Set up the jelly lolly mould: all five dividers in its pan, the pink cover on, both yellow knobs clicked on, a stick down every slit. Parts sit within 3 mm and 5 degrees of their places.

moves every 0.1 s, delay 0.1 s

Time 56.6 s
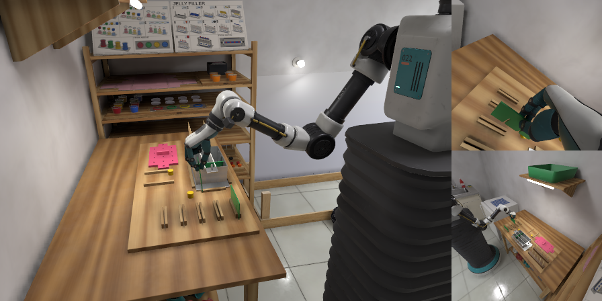C524 R476611475500600501401500485000t515539624i523552625m506552626r491541557l479540552e573594484

R501495521503518499500
R501496527504520499500r500501499l500501499
R501497531504520499500
R501498532504520499500
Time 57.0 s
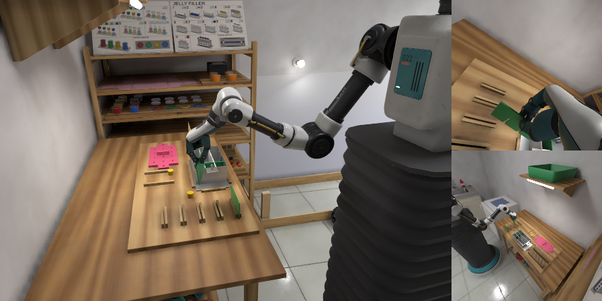C524 R476609485502600505401502511000t515539624i523552625m506552626r490542556l478541551e572594485

R501498533503520499500
R501498532503520499500
R501498532504521499500
R501497532504520499500
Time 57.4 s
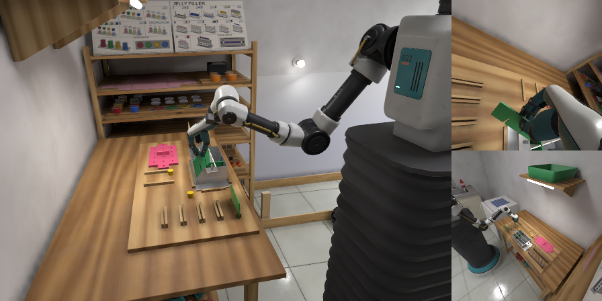C524 R476609498505600507407502538000t515540624i523552625m506552626r490543556l478542551e570593489

R501497533504520499500
R501497533503520499500
R502498533504520499500
R501497532504520499500
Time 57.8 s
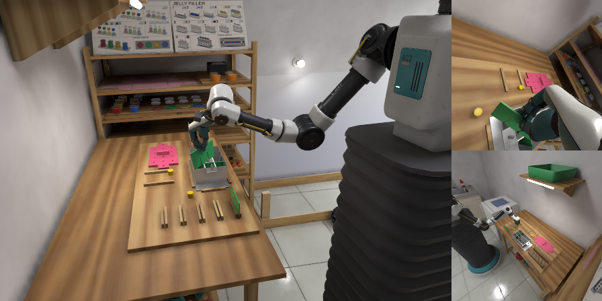C524 R477609511509599509421502562000t515540624i523552625m506552626r490543556l478542551e567590493

R501498532504520499500
R501498532503520499500
R501497533504520499500
R501497533504520499500
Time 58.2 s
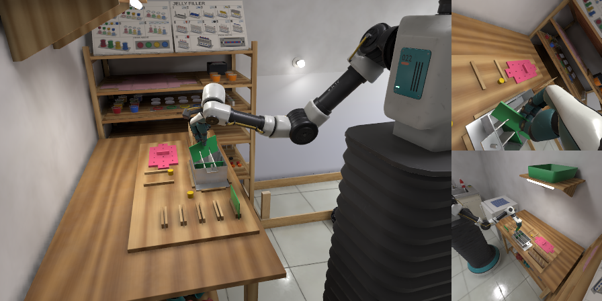C524 R477609524514598511441500581000t515540624i523552625m506552626r490543556l478542551e562586497

R501497532504520500500
R502498528503520500500
R502498524503520499500
R501498516503517499500
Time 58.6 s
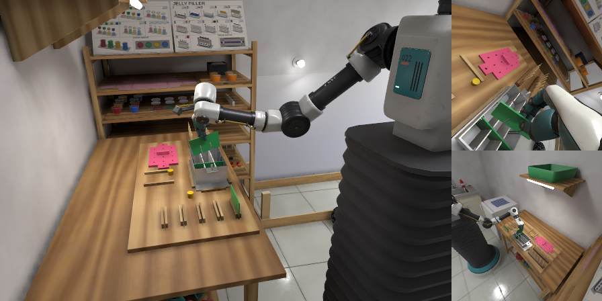C524 R477609537518598511465496594000t515540624i523552625m506552626r490543556l478542551e557580499

R501499511503513499500
R501502512502508500500
R502505516
R502509514t501517494m499491495
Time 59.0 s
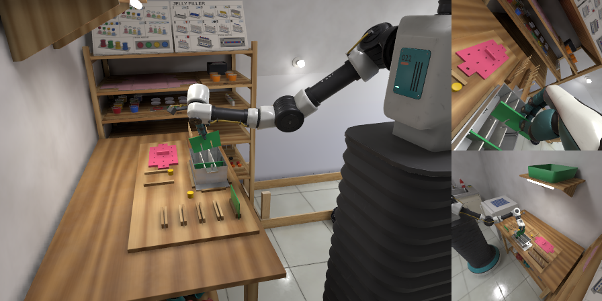C524 R477610542520597511481493598000t515540624i523552625m506552626r490543556l478542551e551575499

R502511507
R501508501
hold
R501498498
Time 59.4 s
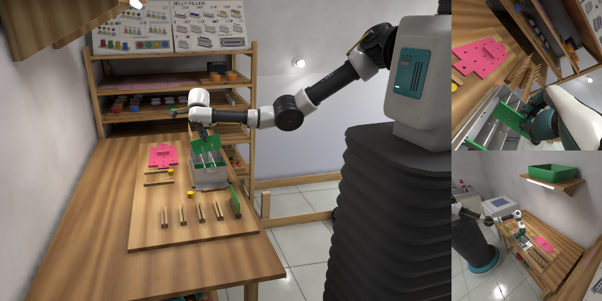C524 R477614545520597511481493598000t514539624i523552625m505552625r490543556l478542551e551575500

hold
hold
Rl501499502
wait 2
Rl501499501
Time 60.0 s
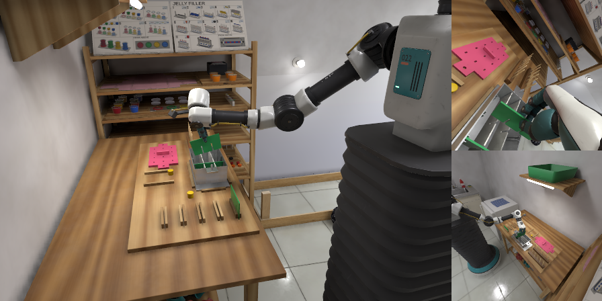C524 R477614545520597511481493598000t514539624i523552625m505552625r490543556l479541552e552575500

hold
Rl501499501
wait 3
R501502500500498500500
R501507500499497500500
R502511500499497500500
R502512499
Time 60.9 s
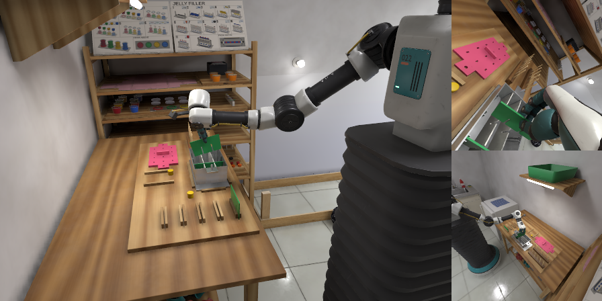C524 R477615545520597511479494597000t514539624i523552625m505552625r490543556l479540553e552576500

R502512499
R501512499
R501510499
R501509499
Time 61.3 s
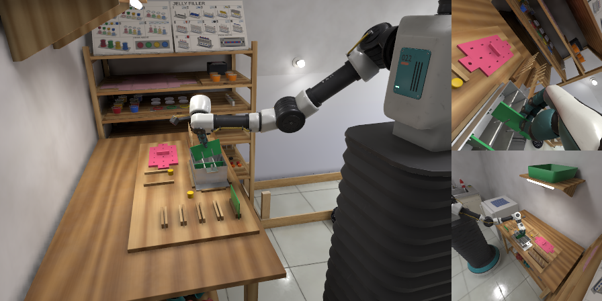C524 R477620546520597510477494597000t514539624i523552625m505552625r490543556l479540553e553576500

R501507499
R501507499500500501500
R502505499500500504500
R505504500499500508500
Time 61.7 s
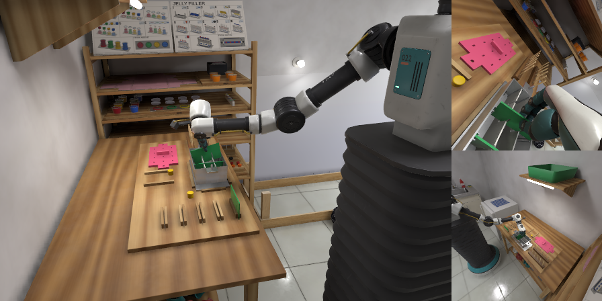C524 R477625545520597510477494597000t514539624i523552625m505552625r490543556l479540553e552576499

R506504501498500510500
R507504501498500510500
R506504500498500509500
R505506499499500508500
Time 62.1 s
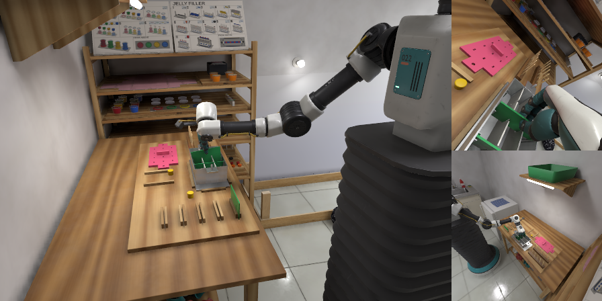C524 R478627546509599508478494597000t514539624i523552625m505552625r490543556l479540553e559582502

R504508499499500506500
R503510499499500504500
R502512500
R501515500
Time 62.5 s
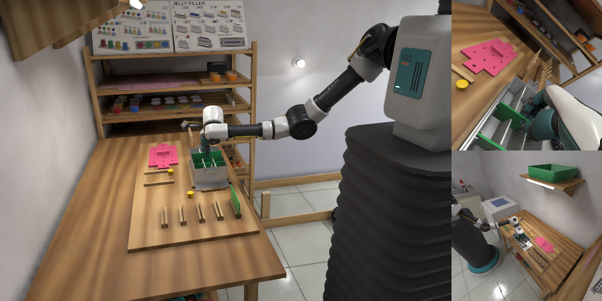C524 R479631546500600507479493597000t514539624i523552625m505552625r490543556l479540553e564585505

R501513499
R501509499
hold
R502500499
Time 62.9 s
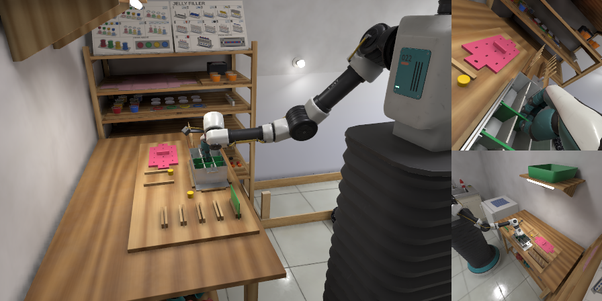C524 R479637546500600507479494597000t514539624i523552625m505552625r490543556l479540553e564585503

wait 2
Rt501509498i499496499m500495498l500499501
R502499500t501500500i500499500m500499500l500500501
Rt500498500i500502500m500502500l500501500
R501497499t500496500i500504500m500504500l500501500
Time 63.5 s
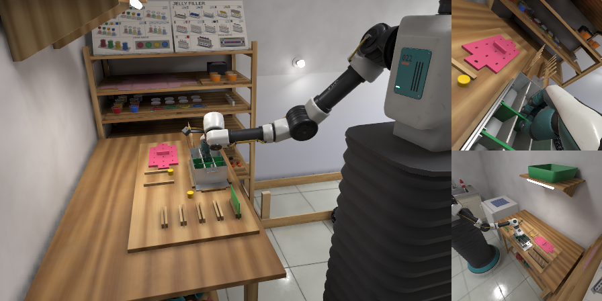C524 R479637546499600507479493597000t514538625i523553626m505553626r490543556l479539554e564585503

R501491499t500490499i501512499m500512500r500499502l501500501
R501481499t500488499i500515500m500513499r500497503l501499504
R502472499t501492500i500510500m501510500r500498506
R502467498i500504500m501504500r500499504l500500503
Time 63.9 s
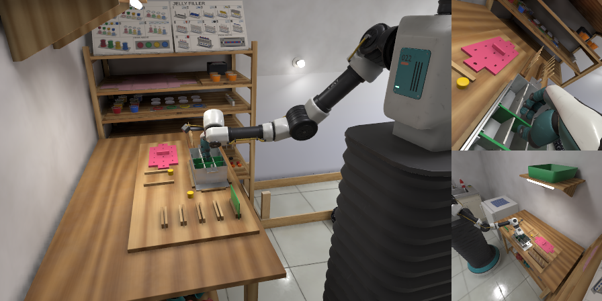C524 R479633546500600507479493597022t514528624i524565625m505564625r490541558l479539556e565585504

R504472494500499500500l500500503
R505481489500498500500t500501500i500499500r500500502l500500502
R506490487500494500500r500500502
R505494487500490500500r500500502
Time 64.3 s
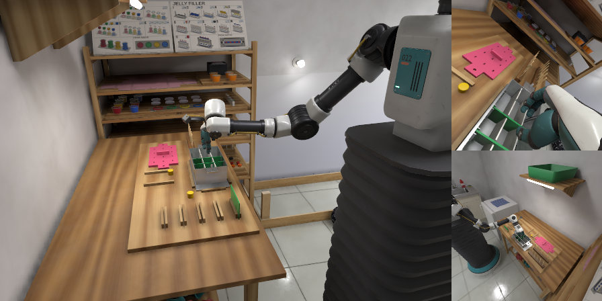C524 R480624543499600507477493597025t515527625i524567625m506567625r490540563l478539559e566585506

R508497482500485499500r500500502
R511499475499482499500r500500502
R513499470499480499500r500500502
R513499468499480500500
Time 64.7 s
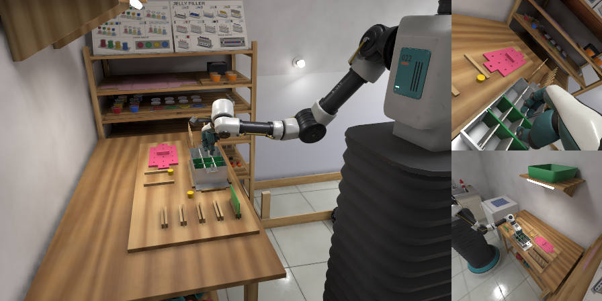C524 R483623536499600506457494590024t515527624i524566625m506567625r490540565l478539559e573589507

R513499467499480500500l500500501
R514500467499480499500
R514500467499480499500
R513500467499479499500
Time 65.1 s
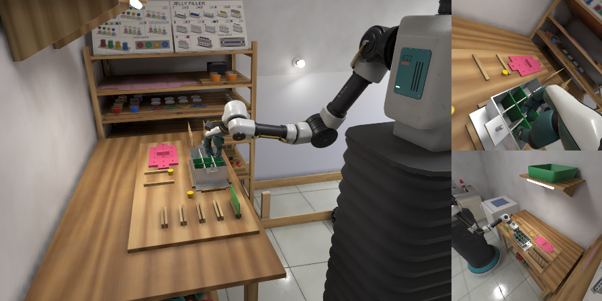C524 R487624525498600505437495578024t515527624i524566625m506567625r490540566l478539560e583594507

R513500467499479499500
R513500467499480499500
R513500467499480499500
R513500467499480499500
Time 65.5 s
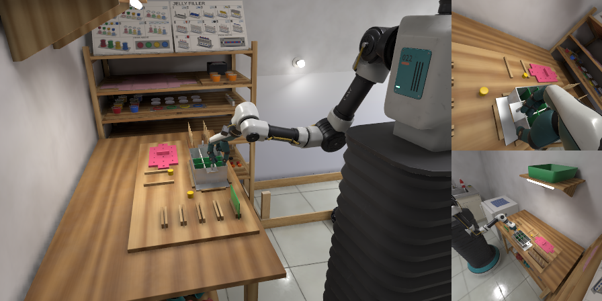C524 R492624512498600504418496557024t515527624i524566625m506567625r490540566l478539560e591597505

R513500467499479499500
R513499467499479500500
R513500467499480500500
R513500467499480499500
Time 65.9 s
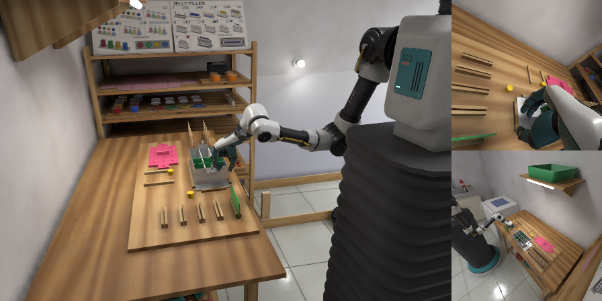C524 R498624498498600502404498529024t515527624i524566625m506567625r490540566l478539560e597600502

R513500467499480499500
R512499468499480499500
R511500470499480499500
R510500474499481499500
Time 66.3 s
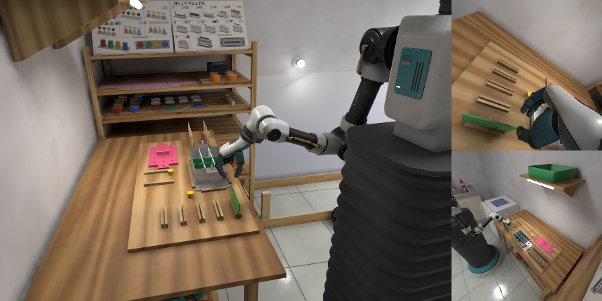C524 R503625485499600501400499502024t515527624i524566625m506567625r490540566l478539560e602602496

R507500481499484500500
R505501487499487500500
R504505488500492500500
R505510486
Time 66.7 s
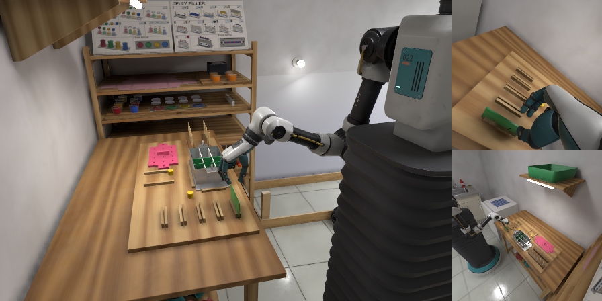C524 R505626479499600500402499482024t515527624i524566625m506567625r490540566l478539560e604602494

R505515488
R503516494
R501511499
hold
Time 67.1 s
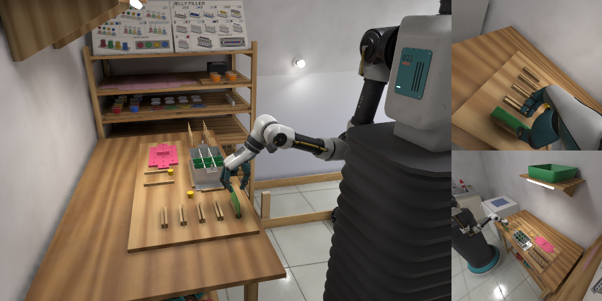C524 R507631475499600501402500480024t515527624i524566625m506567625r490540566l478539560e606603489

hold
hold
hold
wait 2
R499499498
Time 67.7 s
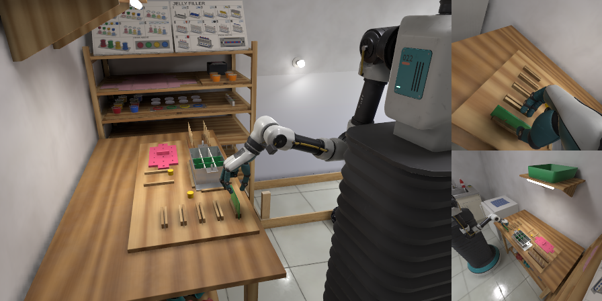C524 R507632475499600500402499481024t515527624i524566625m506567625r490540566l478539560e607603489

hold
hold
hold
R500505499t500505500i500495500m500495500
R499511500
